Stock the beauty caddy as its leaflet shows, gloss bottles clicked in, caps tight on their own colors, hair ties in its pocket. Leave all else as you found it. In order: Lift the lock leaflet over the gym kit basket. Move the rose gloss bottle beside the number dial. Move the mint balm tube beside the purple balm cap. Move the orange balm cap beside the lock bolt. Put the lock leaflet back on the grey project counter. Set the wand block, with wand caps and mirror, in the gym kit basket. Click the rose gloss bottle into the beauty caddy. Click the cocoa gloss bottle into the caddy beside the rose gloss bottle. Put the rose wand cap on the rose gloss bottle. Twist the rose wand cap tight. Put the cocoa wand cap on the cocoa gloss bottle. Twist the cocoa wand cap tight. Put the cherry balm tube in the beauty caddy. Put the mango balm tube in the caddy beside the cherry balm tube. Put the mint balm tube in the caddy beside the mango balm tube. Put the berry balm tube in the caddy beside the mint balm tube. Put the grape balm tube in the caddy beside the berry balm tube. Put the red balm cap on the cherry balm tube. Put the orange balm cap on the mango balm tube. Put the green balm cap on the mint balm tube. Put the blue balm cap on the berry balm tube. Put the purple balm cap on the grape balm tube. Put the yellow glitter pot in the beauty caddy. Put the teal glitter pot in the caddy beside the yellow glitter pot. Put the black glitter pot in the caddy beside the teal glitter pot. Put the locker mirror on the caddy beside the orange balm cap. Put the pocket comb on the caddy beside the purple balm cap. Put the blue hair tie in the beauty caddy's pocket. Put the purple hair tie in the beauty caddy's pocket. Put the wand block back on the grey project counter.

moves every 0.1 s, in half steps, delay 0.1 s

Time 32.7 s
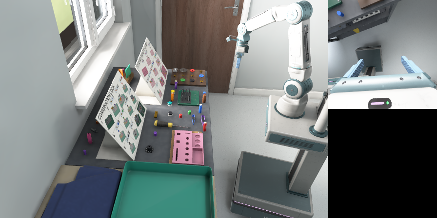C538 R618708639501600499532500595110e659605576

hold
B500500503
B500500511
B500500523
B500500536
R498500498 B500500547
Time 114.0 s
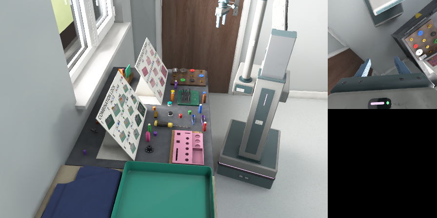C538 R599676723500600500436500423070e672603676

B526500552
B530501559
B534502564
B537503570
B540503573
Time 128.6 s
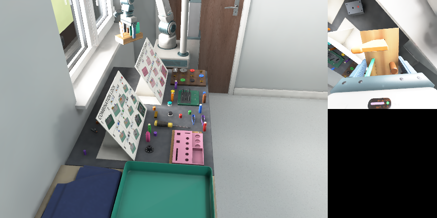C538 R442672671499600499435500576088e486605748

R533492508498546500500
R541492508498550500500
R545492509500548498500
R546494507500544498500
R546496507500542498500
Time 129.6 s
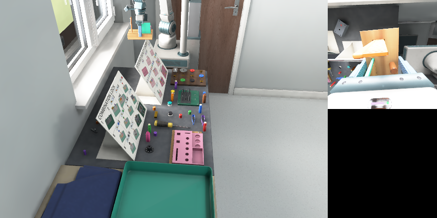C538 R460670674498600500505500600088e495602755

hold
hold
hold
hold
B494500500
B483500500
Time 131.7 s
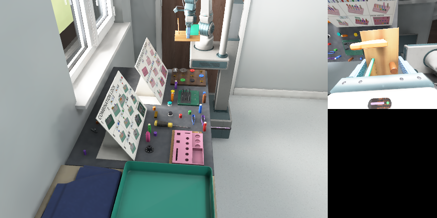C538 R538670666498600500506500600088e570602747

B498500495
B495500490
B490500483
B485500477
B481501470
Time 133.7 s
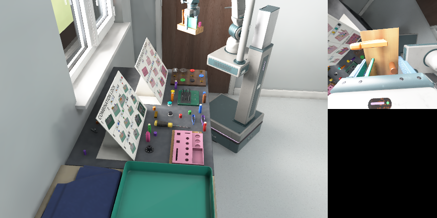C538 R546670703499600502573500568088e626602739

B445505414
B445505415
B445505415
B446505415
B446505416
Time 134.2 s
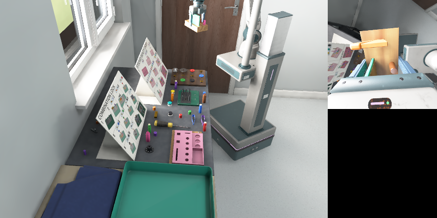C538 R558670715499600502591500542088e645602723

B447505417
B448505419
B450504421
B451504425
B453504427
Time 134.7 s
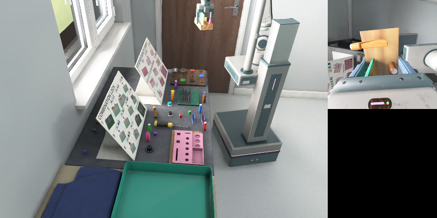C538 R571670722500600502599500513088e657602703

B455504429
R500498500 B458504434
B461503440
B464503445
B466503450
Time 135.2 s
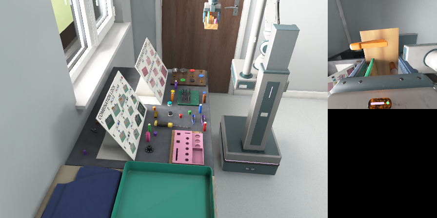C538 R583670725500600502599500490088e662602689

B469502455
B473502463
B477502468
R500498500 B480501472
B484501479
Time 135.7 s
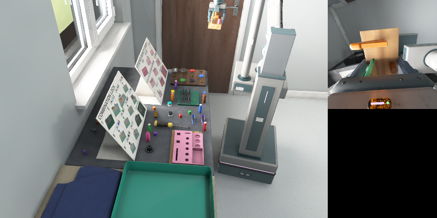C538 R591671725501600502596500473088e663602675

R498496498 B487501484
R498496500500498500500 B491501488
B495501492
B498501498
R502498500 B496501504
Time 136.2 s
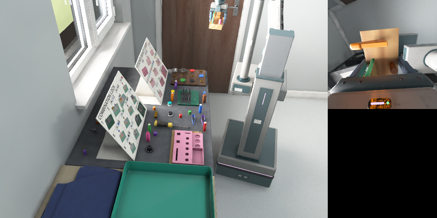C538 R593670723501600502595500469088e663602670

B491501512
B484500522
B478500534
R499496496 B472499545
B467499555
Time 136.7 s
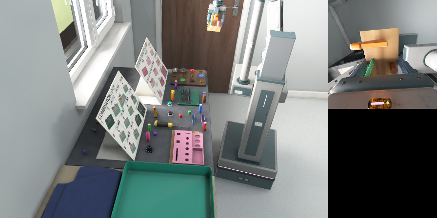C538 R587671712501600502597500474088e660602664

B461498564
R498498498 B456497570
B452496576
B449495579
R502496498 B445494582
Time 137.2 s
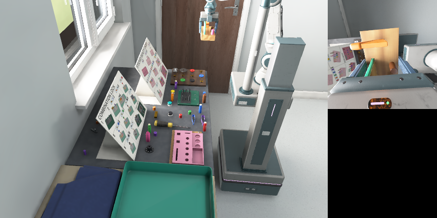C538 R568671671501600502600500495088e650602641

B442494585
B439493586
B437493587
B436493587
B436493585
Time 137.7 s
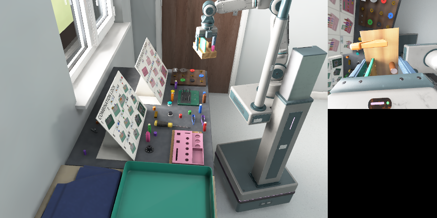C538 R557671600500600502596500529088e645602596

B436493585
B436493582
B437493580
B439494577
B441494574
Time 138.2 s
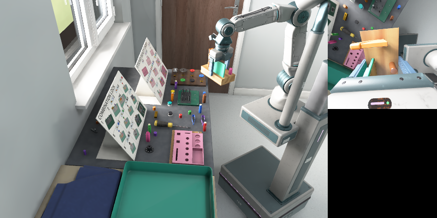C538 R568671539499600502584500555088e652602564

B444494570
B447495567
B451495561
B455496555
B460496548
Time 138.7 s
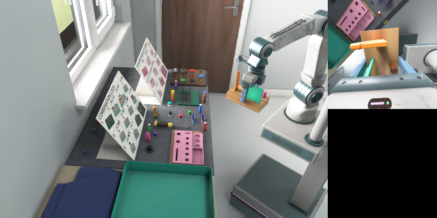C538 R593670487499600502566500575088e668602532

R499498504 B465497539
B471498532
B476498523
R499496504498500500500 B482498516
B488499509
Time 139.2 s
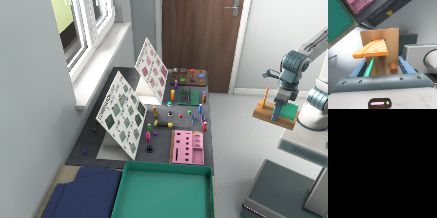C538 R613671461499600501554500584088e682602516

B494499502
B501499503
B510499514
R498498502 B520499532
R498498500 B529500553
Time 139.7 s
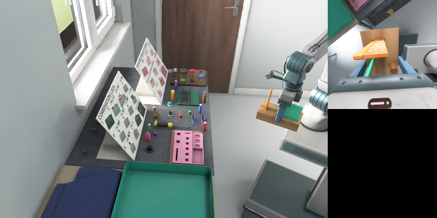C538 R613670460499600501552500586088e681602515

B538502571
B545503582
R500498500 B550504586
B552505587
B552505586
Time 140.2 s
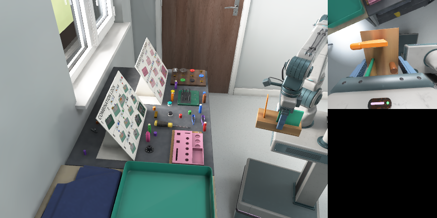C538 R610670448499600500529500596088e662602519

B550505581
B546505573
B539505563
B531504548
B521503530
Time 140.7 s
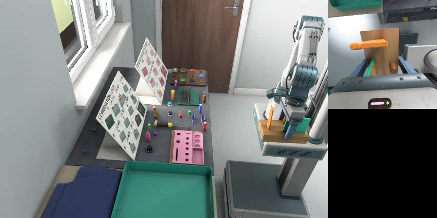C538 R610671436499600500507500600088e646602518

R500496502 B511503513
R499496504
hold
hold
hold
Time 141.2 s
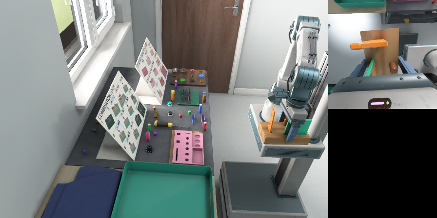C538 R609670435499600500503500600088e641602517

R500498500
hold
hold
B502500500
B512500497
B528500493
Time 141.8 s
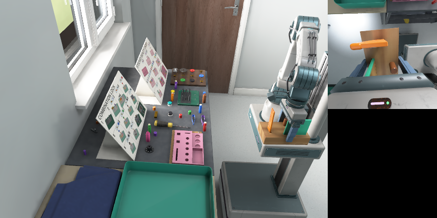C538 R609670434498600500502500600088e640602517

B540499486
B542499479
B533499482
B517499488
hold
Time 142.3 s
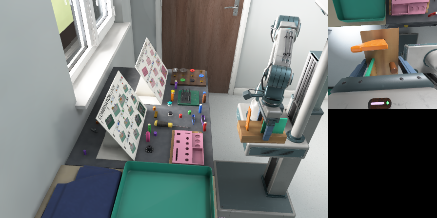C538 R588671437499600500505500600088e623602518

hold
hold
hold
hold
hold
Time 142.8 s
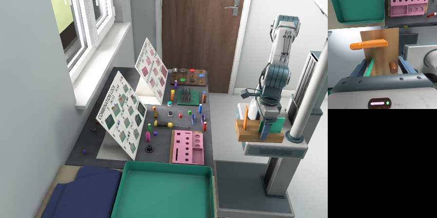C538 R587671438499600500506500600088e622602519

hold
hold
hold
R492504498500512500500 B500500500
R482512497500526500500
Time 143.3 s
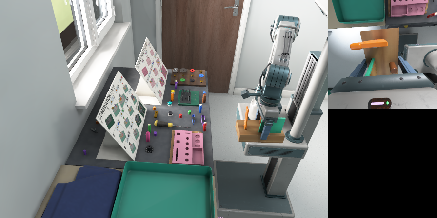C538 R587671437498600500509500600088e622602518

R471522492500536500500
R463528489500540500500
R463528489500536500500
R467526492500530500500
R458534488498534500500
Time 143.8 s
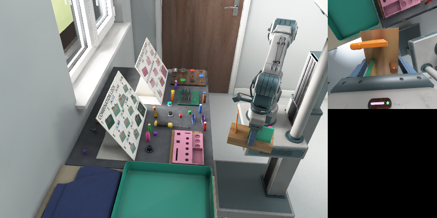C538 R580678435499600501538499593088e618604514

R442548483498542500500
R427560478500544500500
R425564475500542500500
R433556479500534502500
R444546483500526502500
